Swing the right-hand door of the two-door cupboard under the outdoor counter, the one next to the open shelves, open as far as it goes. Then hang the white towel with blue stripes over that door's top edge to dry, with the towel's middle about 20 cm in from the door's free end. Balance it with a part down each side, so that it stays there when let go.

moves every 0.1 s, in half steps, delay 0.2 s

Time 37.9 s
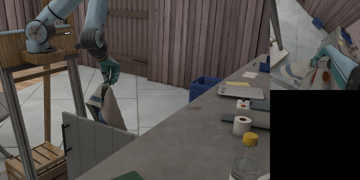C520 R470600546500600500550500587000t515543625i521553626m504550627r487547621l473549609e461480586

hold
hold
hold
hold
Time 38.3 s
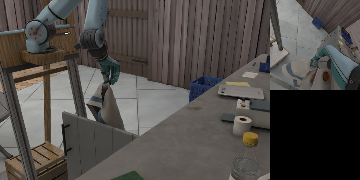C520 R470600546500600500550500587000t515543625i521553626m504550627r487547621l473549609e461480586

R482500476
R466504450
R450506425
R443508417
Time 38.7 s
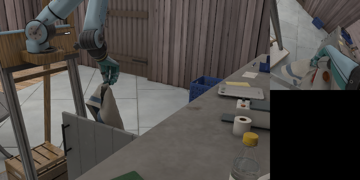C520 R468600543500600500550500586000t515543625i521553626m504550627r487547621l473549609e461481583

R439510412
R439516412e503540419
R441526414
R446540420
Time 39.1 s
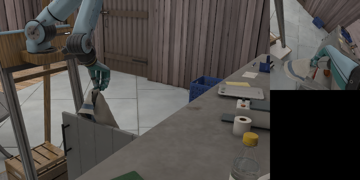C520 R458602528500600500550500587000t515543625i521553626m504550627r487547621l473549609e461486569

R453560432
R462578446
R470592458
R473598465
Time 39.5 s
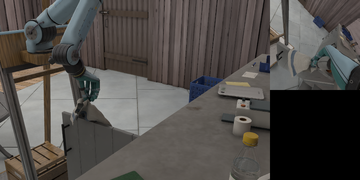C520 R450612515500600500550500587000t515543625i521553626m504550627r487547621l473549609e462496555

R477600470e511586441
R480600473e509588445
R485596482
R491588489
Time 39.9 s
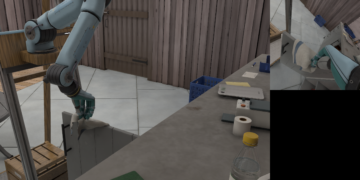C520 R446629509500600500550500587000t515543625i521553626m504550627r487547621l473549609e463511543

R497572497
R498554501
R500532503
hold
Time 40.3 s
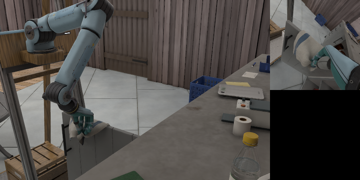C520 R445643507500600500550500587000t515543625i521553626m504550627r487547621l473549609e464522538

hold
hold
hold
hold
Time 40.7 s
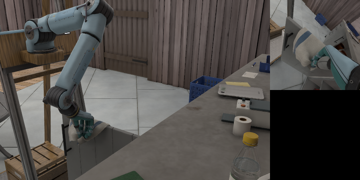C520 R445645507500600500550500587000t515543625i521553626m504550627r487547621l473549609e464524537

hold
hold
hold
hold
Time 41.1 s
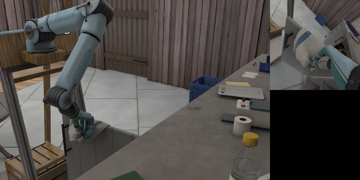C520 R445645507500600500550500587000t515543625i521553626m504550627r487547621l473549609e464524537

hold
hold
hold
hold
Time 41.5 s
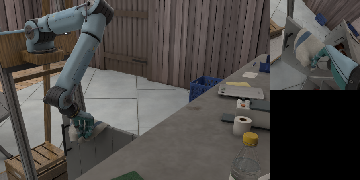C520 R445645507500600500550500587000t515543625i521553626m504550627r487547621l473549609e464523537

hold
Rt507547472i497472486m501485491r500501500
Rt504531484i498486494m500495495r499507501l499506501
Rt501500497i499504498m500511498r499518502l498514501
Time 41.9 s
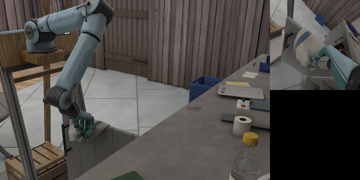C520 R445645507500600500550500587000t515543625i521553626m504550627r487547621l473549609e464523537

Rt500480499i500517499m500518500r500520501l500522500
Rt501475499i501519499m501515499r501513499l500516500
Rt500477500i501516499m500514500r501509499l501508499
Rt500491500i500506500m500507500r500506499l501506499
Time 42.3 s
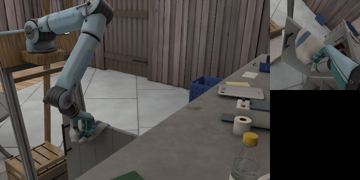C520 R445645507500600500550500587023t515529624i521567626m504566626r487567622l472569610e464524537

Rt500499500i501500500
R497496500i500499500
R491488489i500499500
R483474477
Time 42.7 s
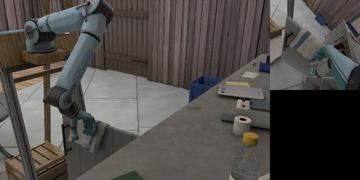C520 R445645507500600500550500587037t515520624i521573625m504573626r487572621l473575609e464523537

R476458465
R471440459
R470420455
R470404458
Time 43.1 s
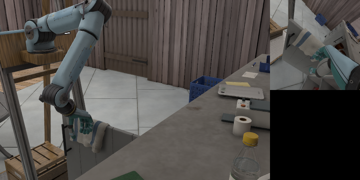C520 R442639502500600500550500587037t515521624i521573625m504573626r487573621l473575609e461520535

R473396462e477446504
R477398470
R483410477
R488424486
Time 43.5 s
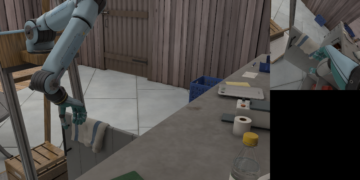C520 R437622495500600500550500587037t515521624i521573625m504573626r487573621l473575609e457511535

R494452492
hold
hold
hold
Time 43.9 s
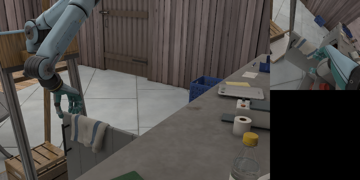C520 R435613493500600500550500587037t515521624i521573625m504573626r487573621l473575609e455505537

hold
hold
hold
hold
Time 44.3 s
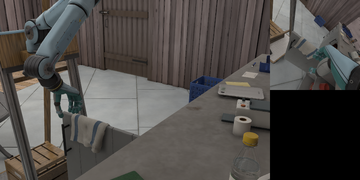C520 R435613493500600500550500587037t515521624i521573625m504573626r487573621l473575609e455505537

hold
hold
hold
hold
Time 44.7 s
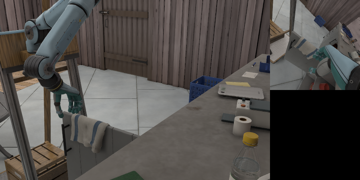C520 R435613493500600500550500587037t515521624i521573625m504573626r487573621l473575609e455505537

hold
hold
hold
hold
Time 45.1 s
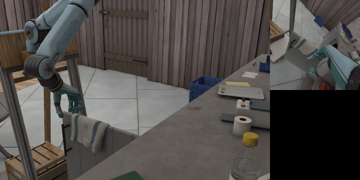C520 R435613493500600500550500587037t515521624i521573625m504573626r487573621l473575609e455505537

hold
hold
hold
hold
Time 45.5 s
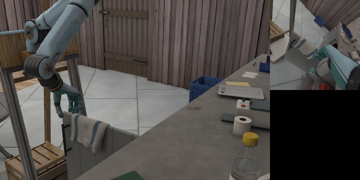C520 R435613493500600500550500587037t515521624i521573625m504573626r487573621l473575609e455505537

done
